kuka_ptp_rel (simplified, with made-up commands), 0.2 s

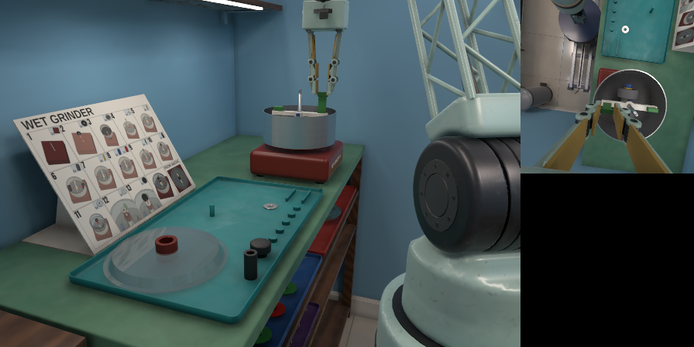R joints 62 29 87 0 64 28, 408 -702 275, 0 0 -100, 100 1 0, 31. Torso joints 22. Base. Camera 118 536 408, 35 -88 -31, -93 -37 0

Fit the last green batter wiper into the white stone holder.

PTP_REL {A1 -0.05, A2 0.55, A3 1.69, A4 0.01, A5 -2.26, A6 0.04}
GRIP(28.7)
